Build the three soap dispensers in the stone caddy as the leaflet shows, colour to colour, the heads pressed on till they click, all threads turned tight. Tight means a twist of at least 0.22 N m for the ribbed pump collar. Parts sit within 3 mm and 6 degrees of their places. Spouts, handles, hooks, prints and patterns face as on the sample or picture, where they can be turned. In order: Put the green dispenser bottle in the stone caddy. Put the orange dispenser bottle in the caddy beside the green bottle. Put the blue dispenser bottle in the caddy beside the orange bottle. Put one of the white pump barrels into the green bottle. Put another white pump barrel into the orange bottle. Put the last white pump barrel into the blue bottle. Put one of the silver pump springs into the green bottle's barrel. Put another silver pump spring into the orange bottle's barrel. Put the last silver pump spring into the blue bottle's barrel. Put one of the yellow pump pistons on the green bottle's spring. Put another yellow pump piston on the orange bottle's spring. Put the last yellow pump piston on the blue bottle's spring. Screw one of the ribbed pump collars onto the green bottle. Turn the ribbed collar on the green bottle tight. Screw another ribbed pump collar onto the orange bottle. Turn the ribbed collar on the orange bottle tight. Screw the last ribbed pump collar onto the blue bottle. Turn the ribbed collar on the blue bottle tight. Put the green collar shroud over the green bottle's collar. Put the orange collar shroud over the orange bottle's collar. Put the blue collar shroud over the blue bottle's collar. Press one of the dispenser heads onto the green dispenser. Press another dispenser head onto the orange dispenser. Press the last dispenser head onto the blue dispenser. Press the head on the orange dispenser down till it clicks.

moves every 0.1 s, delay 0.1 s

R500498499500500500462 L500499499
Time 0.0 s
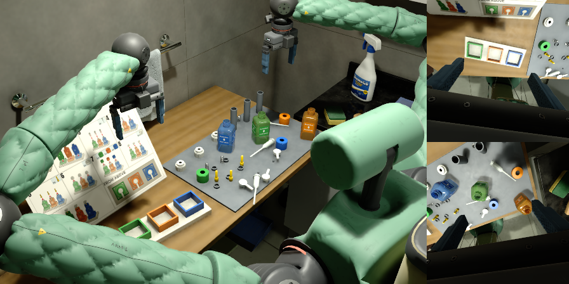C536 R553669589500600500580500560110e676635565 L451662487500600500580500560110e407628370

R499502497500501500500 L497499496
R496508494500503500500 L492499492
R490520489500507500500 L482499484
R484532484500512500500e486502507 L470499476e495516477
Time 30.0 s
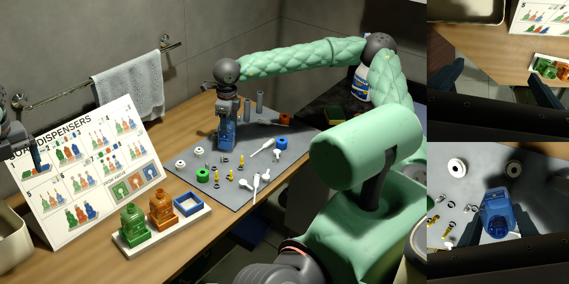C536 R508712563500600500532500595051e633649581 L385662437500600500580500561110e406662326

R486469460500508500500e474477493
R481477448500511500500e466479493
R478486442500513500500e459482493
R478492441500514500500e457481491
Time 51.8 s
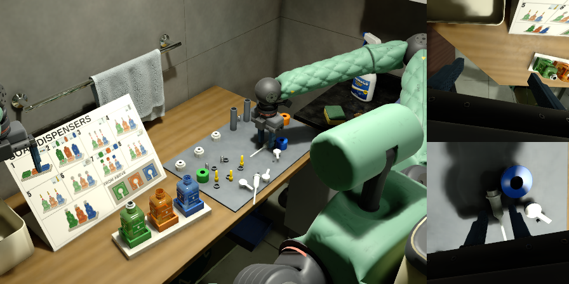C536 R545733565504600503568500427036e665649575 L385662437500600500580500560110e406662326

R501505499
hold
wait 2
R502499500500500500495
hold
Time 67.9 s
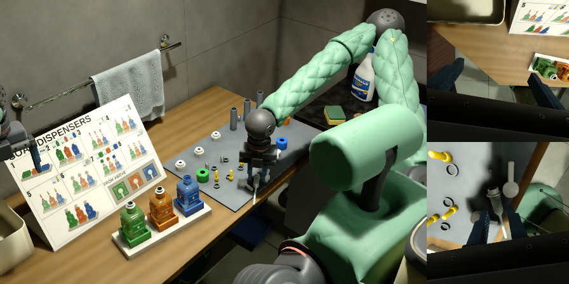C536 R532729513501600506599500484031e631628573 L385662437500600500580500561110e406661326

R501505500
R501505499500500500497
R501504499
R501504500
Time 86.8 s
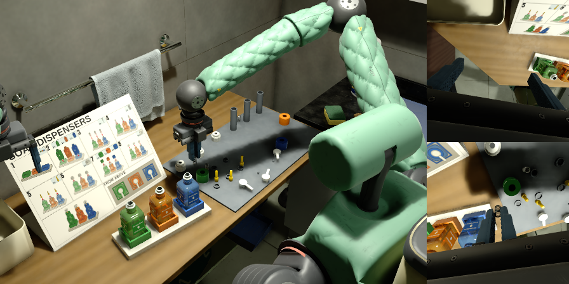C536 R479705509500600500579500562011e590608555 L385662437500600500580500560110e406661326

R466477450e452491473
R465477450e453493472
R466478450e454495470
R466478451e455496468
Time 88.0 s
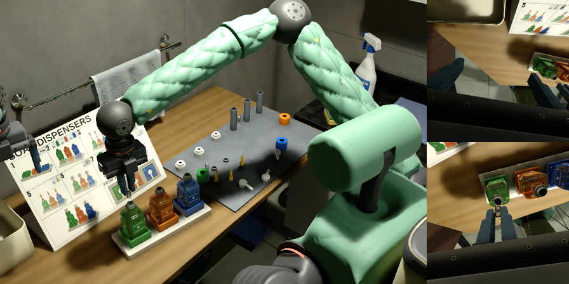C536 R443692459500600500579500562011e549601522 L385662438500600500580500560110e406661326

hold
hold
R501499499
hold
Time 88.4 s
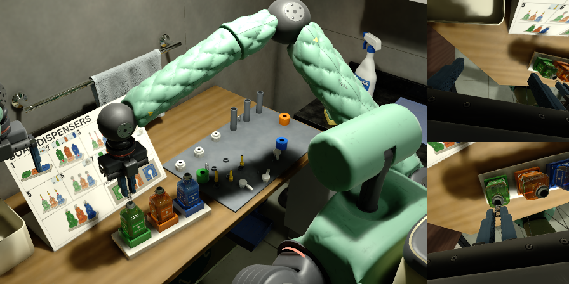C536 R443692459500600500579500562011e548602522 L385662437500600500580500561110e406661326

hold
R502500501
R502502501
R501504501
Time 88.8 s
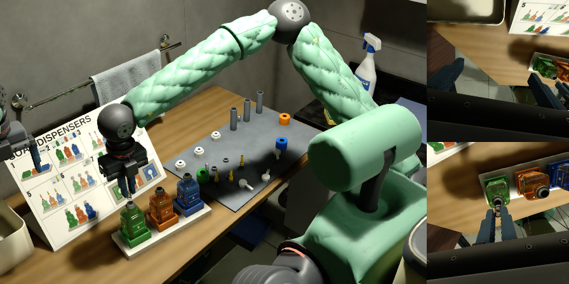C536 R443693460500600500579500562011e548602522 L385662437500600500580500561110e406661326

R501504500
R501504500
R501504500
R501505500
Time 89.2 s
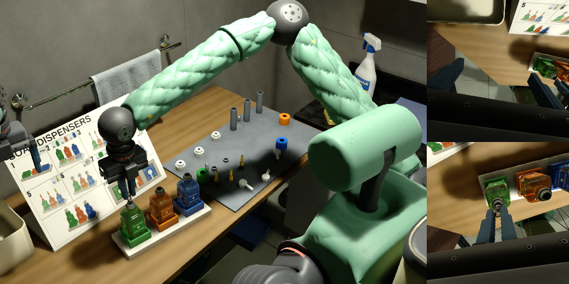C536 R443695460500600500579500562011e547603523 L385662437500600500580500560110e406661326

R502505500
R502504500501500500500
R502504500
R501504499
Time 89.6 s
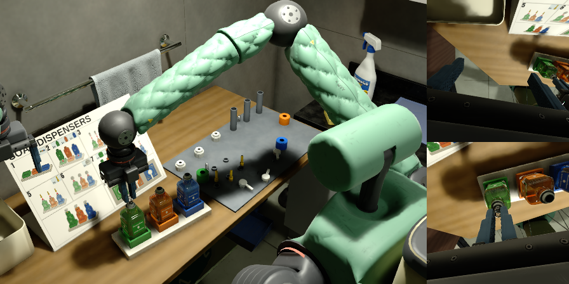C536 R443698460500600501579500562011e547604522 L385662437500600500580500560110e406661326

R501504500
R501504500
R502504500
R502503500
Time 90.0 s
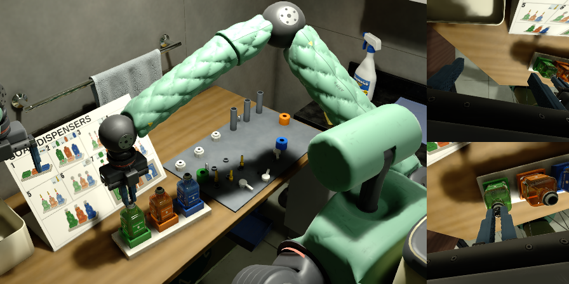C536 R443700460500600501579499562011e546605523 L385662437500600500580500560110e406661326

hold
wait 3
R501499500500500501521
Re494503497
hold
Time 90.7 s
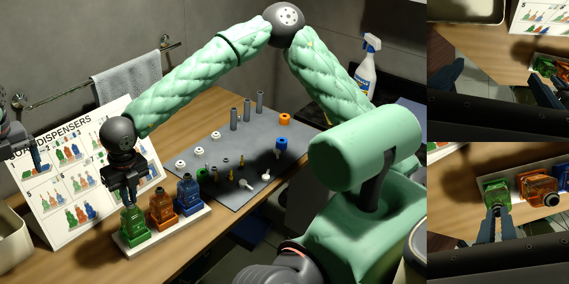C536 R443701460499600501579500562011e546605523 L385662437500600500580500560110e406661326

hold
R502498500
R502492500
R503485502
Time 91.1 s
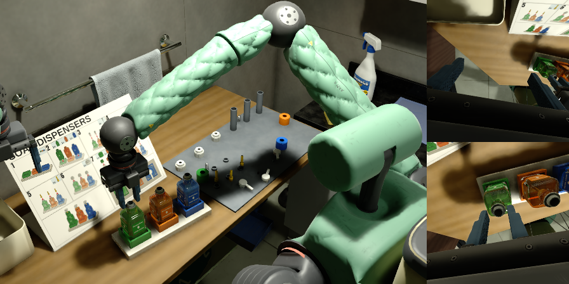C536 R443701460499600501579500562032e546604522 L385662437500600500580500560110e406661326

R510481513500502500500
R519481526500503500500e519497515
R527492539500504500500e526498523
R532504547500505500500e529503529
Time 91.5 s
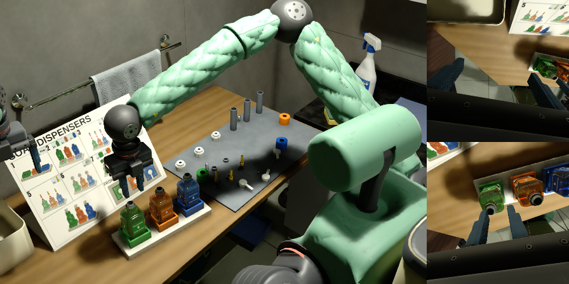C536 R448694467499600501580500560032e556601529 L385662437500600500580500560110e406661326

R534512551500506500500e530506531
R534516550500506499500e529508529
R534516550500506499500e530509529
R533516549500506500500e530510527
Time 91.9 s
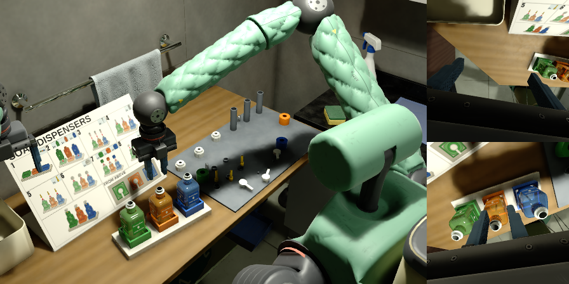C536 R462700489500600500585500552032e573602542 L385662438500600500580500561110e406661326

R533516549500506500500e531511526
R534516550500506500500e531512525
R535516550500506500500e532513525
R534516550500505500500e532514523
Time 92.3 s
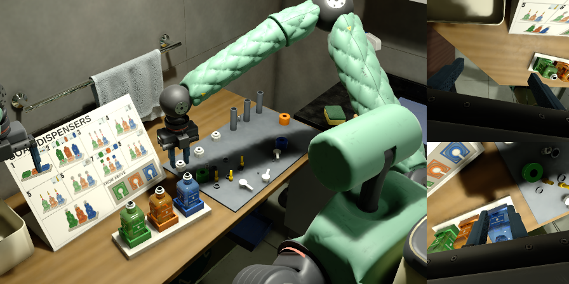C536 R476707511500600500590500544032e590606553 L385661437500600500580500561110e406661326

R533518548500505500500e530516521
R530520545501505500500e526517519
R523522534501504499500e515516516
R516524523500503499500e504515512
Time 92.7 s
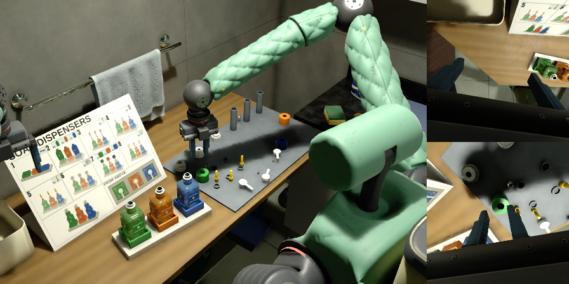C536 R489716531499600500593500538032e603612561 L385661437500600500580500561110e406661326

R508520511
R504514504
R502507500
hold
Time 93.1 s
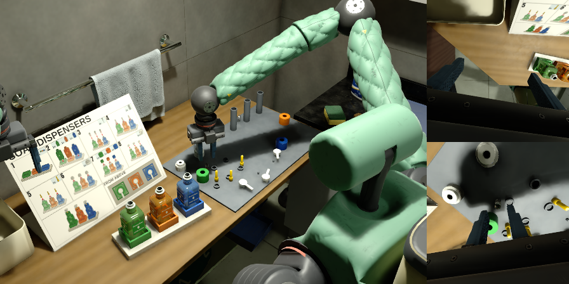C536 R492725535500600500593500536032e603615563 L385662437500600500580500561110e406661326

hold
hold
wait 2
R501498499
hold
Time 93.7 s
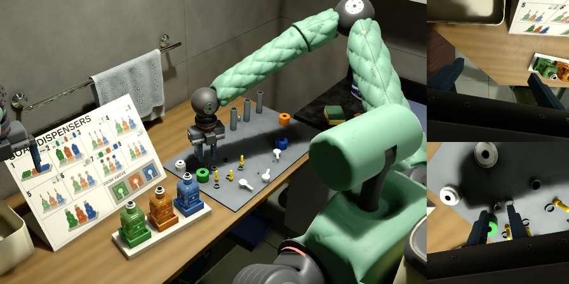C536 R492725535500600500593500536032e603615563 L385662437500600500580500560110e406661326

hold
hold
R501505500
R500510500501500501500
R501512500
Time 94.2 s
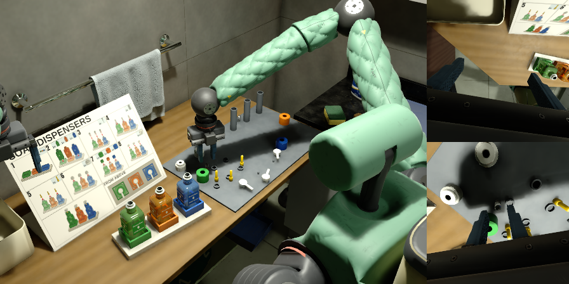C536 R492726535500600500593500536032e602615563 L385661437500600500580500561110e406661326

R501509499
R502507500
R501505500
R501502500
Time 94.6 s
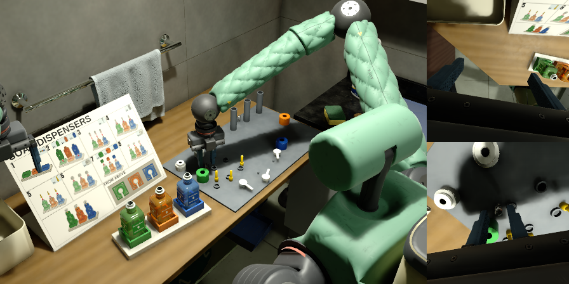C536 R492730535500600501593500536032e601617564 L385662437500600500580500560110e406661326

hold
hold
R502499500500500500497
hold
hold
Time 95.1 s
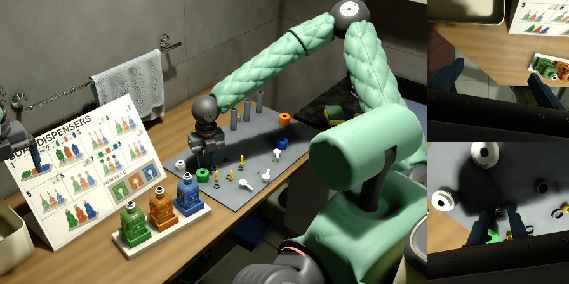C536 R492731535500600501593500536031e601617564 L385662437500600500580500560110e406661326

R501499499500500500497
hold
R501498500500500500497
Re494501500
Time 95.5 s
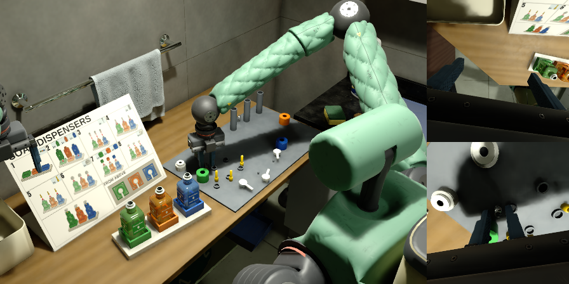C536 R492731535500600501593500536023e601617564 L385662437500600500580500560110e406661326

R501499500500500500497
hold
R501499500500500501497
hold
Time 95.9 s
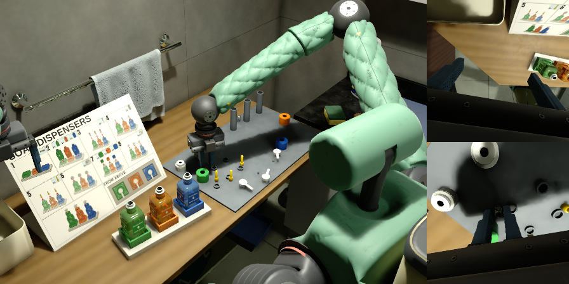C536 R492731535500600501593500536017e601617564 L385662437500600500580500560110e406661326

R502498499500501500497
hold
R501499500500500500497
hold
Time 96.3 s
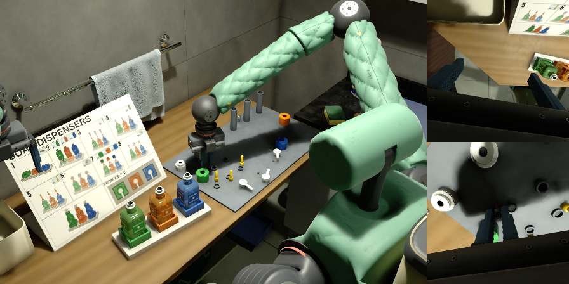C536 R492731535500600501594500535012e601616564 L385662437500600500580500560110e406661326

R501499500500500500497
hold
hold
R501498500
R501493499
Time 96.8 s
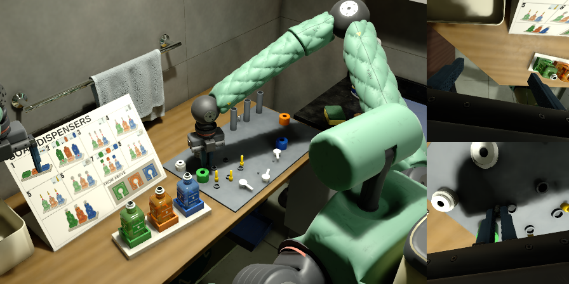C536 R492731535500600501594500535011e600616564 L385662437500600500580500560110e406661326

R501485498
R497474491e498493495
R493465483e493487489
R486463470e484484485
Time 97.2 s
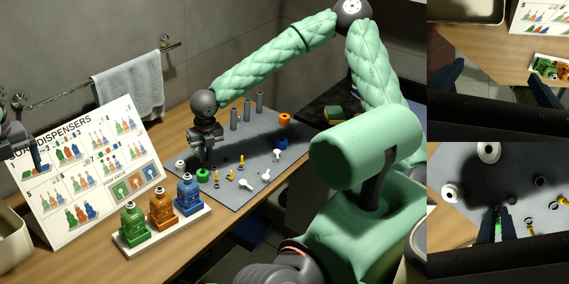C536 R490721531500600501594500535011e601612561 L385661437500600500580500561110e406661326

R481465460e475484482
R478468454e469484479
R477472453e467486478
R477473452e466488477
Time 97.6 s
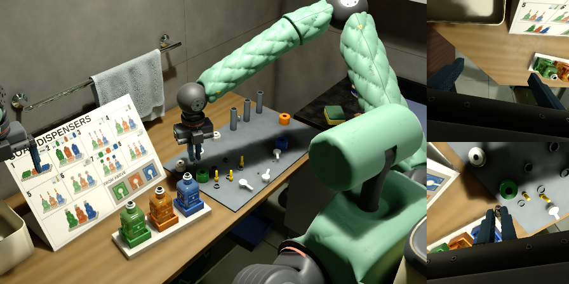C536 R480708513500600501594500535011e591604551 L385662437500600500580500561110e406661326

R478473451e466489476
R478473452e466489475
R477473452e466490474
R478475453e467492474
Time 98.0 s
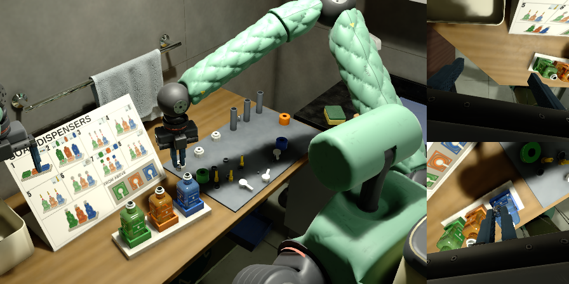C536 R470697492500600501594500535011e579597540 L385661437500600500580500560110e406661326

R479477456e468494474
R483484463e471497478
R487492470e474501483
R493500482e480504491
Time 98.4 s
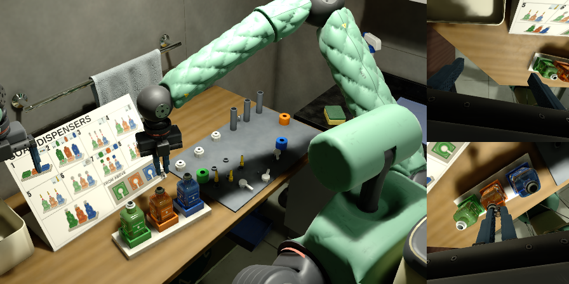C536 R462690475500600501594499535011e569594530 L385662437500600500580500560110e406661326

R498505493e486506497
R501504499
hold
hold
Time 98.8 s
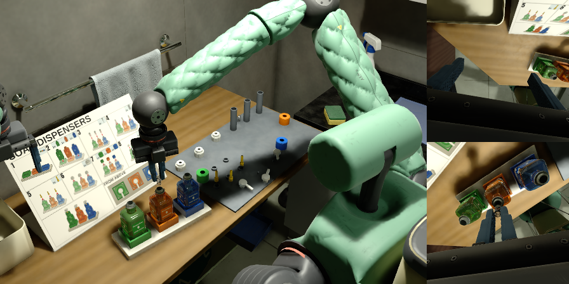C536 R461692474500600501594500535011e567594529 L385662438500600500580500560110e406661326

hold
R501500500
R501502500
R502504500500499501500
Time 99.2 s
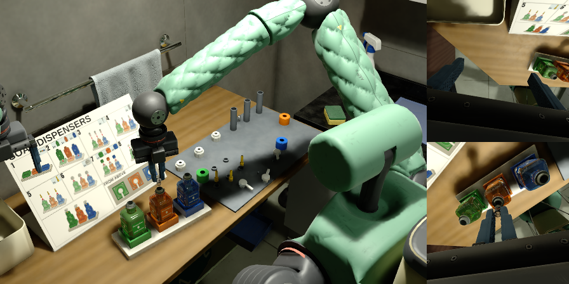C536 R461693473500600501594500535011e567594529 L385662437500600500580500561110e406661326

R502504500
R502504500
R501504500
R501505500
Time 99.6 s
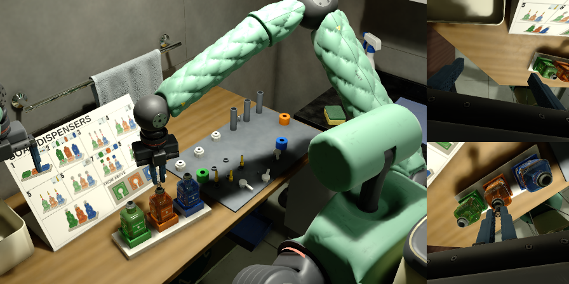C536 R461695473499600501593500536011e566595530 L385662437500600500580500560110e406661326

R501505500
R502504500
R502504500
R501504500
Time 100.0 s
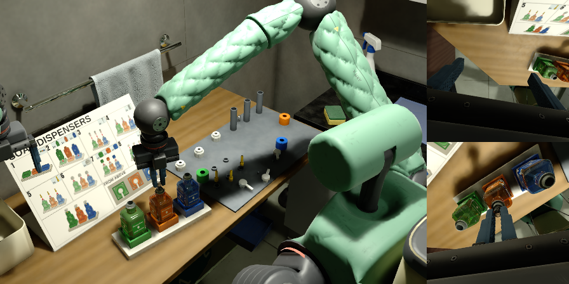C536 R461698474499600501593500536011e565596530 L385662437500600500580500561110e406661326

R501504500
R501505499
R502505499e491503497
R502503500e492503497
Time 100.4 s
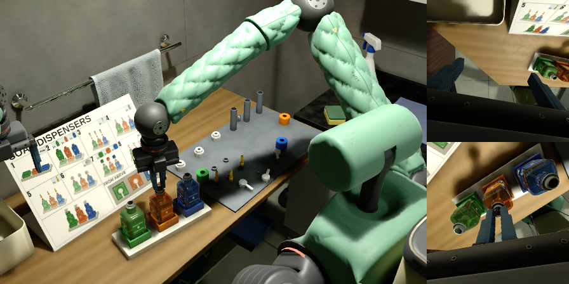C536 R461700474499600501593500536011e564596530 L385662437500600500580500560110e406661326

Re493504499
hold
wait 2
R501499500500500500521
hold
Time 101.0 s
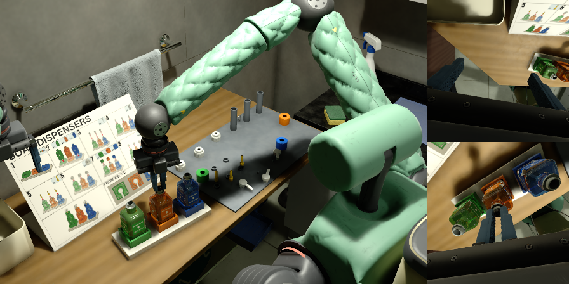C536 R461701474499600501593500536011e564596529 L385662437500600500580500560110e406661326

hold
R502498499
R502497500
R502492501500501500500
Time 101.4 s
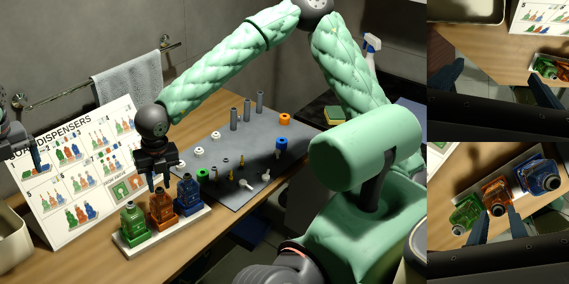C536 R461701474499600501593500536032e564596529 L385662437500600500580500560110e406661326

R503486504500502500500
R510481517500507500500
R517481533500513501500
R522488547500517501500e530495514
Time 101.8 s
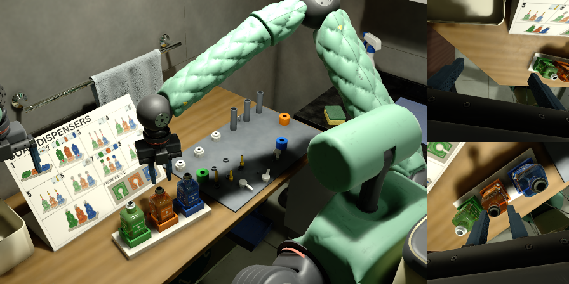C536 R464694481499600501597501526032e572594532 L385662437500600500580500560110e406661326

R526495554500520500500e531496514
R526498555500521500500e530499515
R527499557500522500500e531500515
R527500557500522500500e530501514
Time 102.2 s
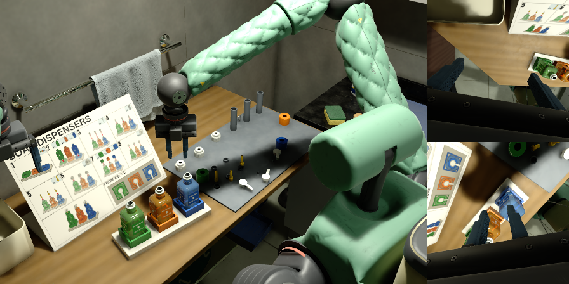C536 R475694505499600500600501495032e589592539 L385662437500600500580500561110e406661326

R527499557500522500500e528502512
R527499557500522500500e527503511
R527499556500521500500e526507514
R527498556501521499500e527520526
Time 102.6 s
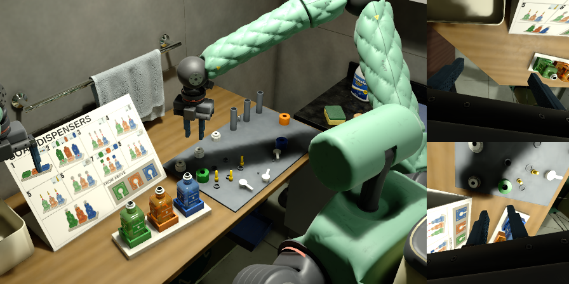C536 R486694529499600500593501463032e605592544 L385662437500600500580500560110e406661326

R527499557501522499500e530533537
R527500557500522500500e529534535
R527500558500522500500e529531530
R527499556500522500500e527534529
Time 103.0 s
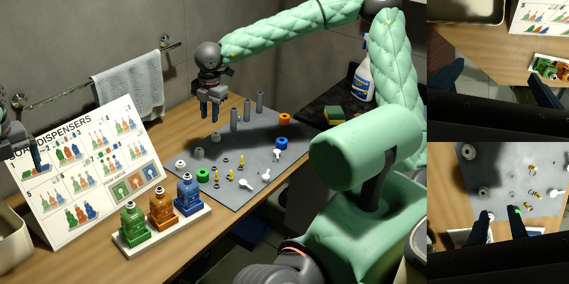C536 R498694555500600500576500435032e621605558 L385661438500600500580500560110e406661326

R527499555501521500500e524530523
R527499557501521500500e523532522
R527500557500522500500e520529518
R527503558500522500500e519533519
